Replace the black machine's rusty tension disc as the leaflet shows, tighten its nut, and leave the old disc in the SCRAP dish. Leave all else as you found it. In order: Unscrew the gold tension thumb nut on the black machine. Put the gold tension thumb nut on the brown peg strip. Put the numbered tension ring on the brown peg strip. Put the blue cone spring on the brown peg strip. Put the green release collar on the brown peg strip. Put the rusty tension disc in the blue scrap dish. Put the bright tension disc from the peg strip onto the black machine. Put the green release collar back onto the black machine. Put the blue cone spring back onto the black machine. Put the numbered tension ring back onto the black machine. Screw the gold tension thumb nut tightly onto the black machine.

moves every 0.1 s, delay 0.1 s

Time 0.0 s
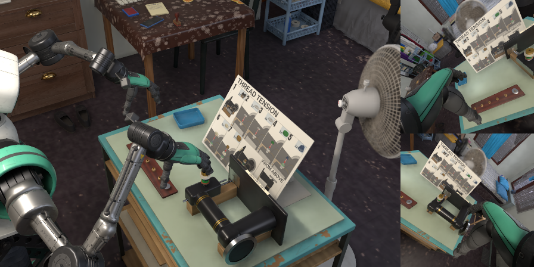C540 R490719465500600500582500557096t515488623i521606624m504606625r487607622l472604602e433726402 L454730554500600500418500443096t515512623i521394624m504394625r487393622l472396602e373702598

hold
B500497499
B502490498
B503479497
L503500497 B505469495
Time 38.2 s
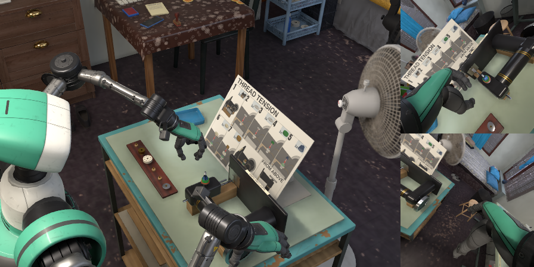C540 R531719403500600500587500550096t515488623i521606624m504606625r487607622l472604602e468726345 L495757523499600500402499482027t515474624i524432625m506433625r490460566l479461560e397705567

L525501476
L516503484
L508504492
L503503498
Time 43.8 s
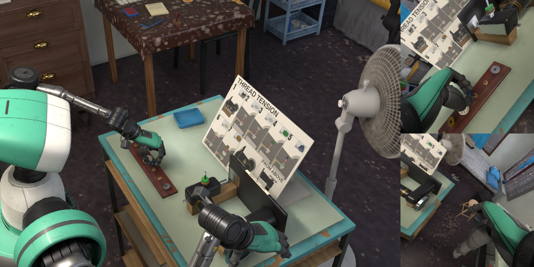C540 R531719403500600500587500550096t515488623i521606624m504606625r487607622l472604602e468727345 L460791552500600500402500482010t515468624i524441626m506443625r490458559l479459554e356722572

L499515500t500499500i500501500
L500509500t500501500i500499500m500499500
Lt500502500i500498500
L500501500t500502500i500498500m500498500
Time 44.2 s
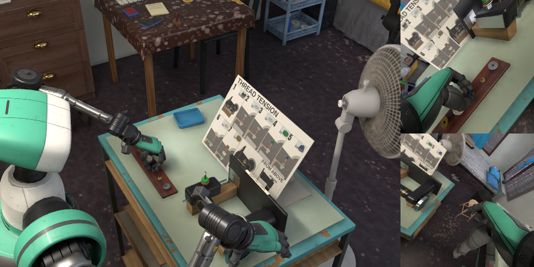C540 R531719403500600500587500550096t515488623i521606624m504606625r487607622l472604602e468726345 L460796552500600500402500482012t515469624i524441626m506443626r490458559l479459554e357723572

Lt500502500i500497500m500497500
Lt500505500i500493500m500492500r500500501l500500501
Lt500504500m500492500r500500502l500501502
Lt500502500i500496500l500501504
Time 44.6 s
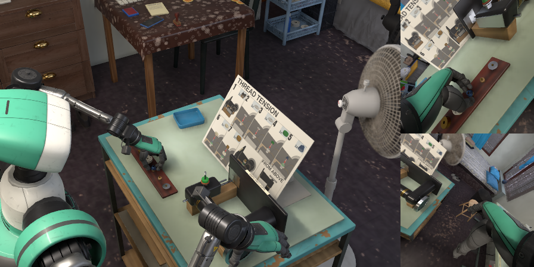C540 R531719403500600500587500550096t515488623i521606624m504606625r487607622l472604602e468726345 L460796552500600500402500482021t515472624i524436626m506437625r490458560l478459554e357723572

Lr500500502
Lr499500502l501501503
L500499500t500502500i500498500m500498500l500500502
L500493500t500503500i500497500m500497500r500500502
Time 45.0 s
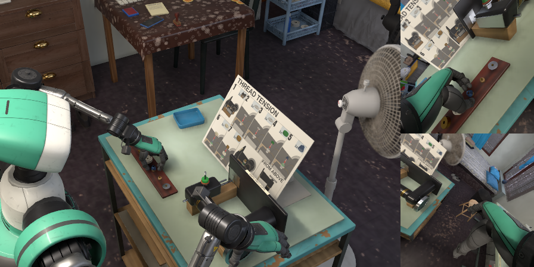C540 R531719403500600500587500550096t515488623i521606624m504606625r487607622l472604602e468726345 L460796552500600500402500482025t515473624i524433626m506433626r490458562l479461558e357723572

L500486499t500503500i500497500r500500502l500500501
L502473498
L505462496r500501501
L512455489r500501501
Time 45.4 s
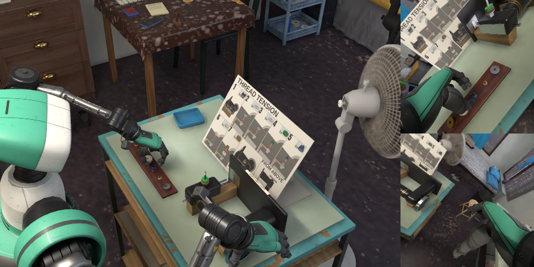C540 R531719403500600500587500550096t515488623i521606624m504606625r487607622l472604602e468727345 L460788552500600500402500482031t515476624i524430626m506430626r490458564l478461560e356722572

L520454482e522483503
L528458476r500501501
L533463472
L536469468
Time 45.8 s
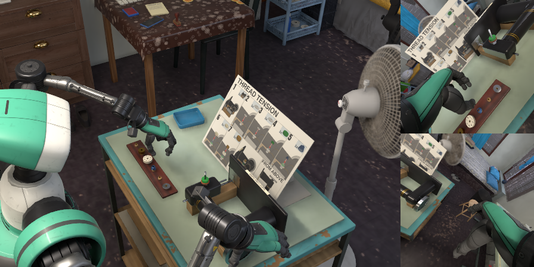C540 R531719403500600500587500550096t515488623i521606624m504606625r487607622l472604602e468726345 L469770544500600500402500482031t515476624i524430626m506430626r490460566l478461560e364716573

L538474467
L540479465e551482490
L541482465e551482485
L541486465e549486481
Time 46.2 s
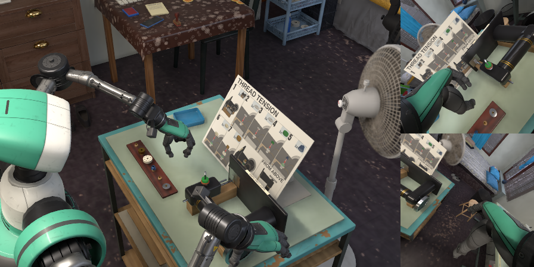C540 R531719404500600500587500550096t515488623i521606624m504606625r487607622l472604602e468726345 L486760530500600500402500482031t515476624i524430626m506430626r490460566l478461560e385709571

L539491466e546490480
L533496471
L526499477
L516503485
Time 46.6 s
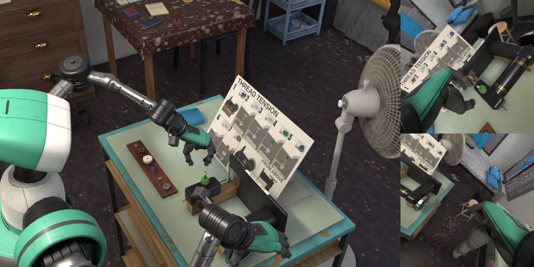C540 R531719403500600500587500550096t515488623i521606624m504606625r487607622l472604602e468726345 L501757517499600500402499482031t515476624i524430626m506430626r490460566l478461560e405704562

L509505492
hold
L501501500
hold
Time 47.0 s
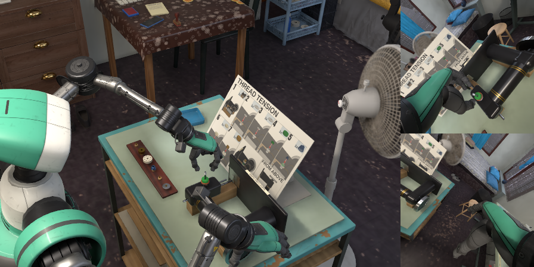C540 R531719403500600500587500550096t515488623i521606624m504606625r487607622l472604602e468726345 L505758513500600500402500482031t515476624i524430626m506430626r490460566l478461560e411704559

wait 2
L500504500
L500509500
L499517500
L499523500
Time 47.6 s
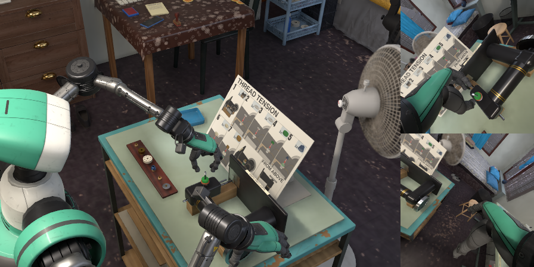C540 R531719403500600500587500550096t515488623i521606624m504606625r487607622l472604602e468726345 L505760513500600500402500482031t515476624i524430626m506430626r490460566l478461560e411705559

L500523500e501507501
L500520500t500497500i500504500m500503500e502506500
L500513500t500492500i500509500m500509500e501503500
L499509500t500498500i500502500m500501500
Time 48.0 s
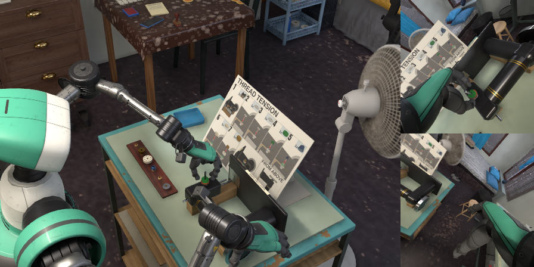C540 R531719403500600500587500550096t515488623i521606624m504606625r487607622l472604602e468726345 L505769513500600500402500482030t515476624i524431626m506431626r490460566l478461560e412708560

L500502500t500494499i499503499m500503499r500500499l501500499
L500501500t500497500i500505500m500504500r500500501l501500500
Lt500496500i500505500r500500501
Lt500502500i500499500m500505500r500500501
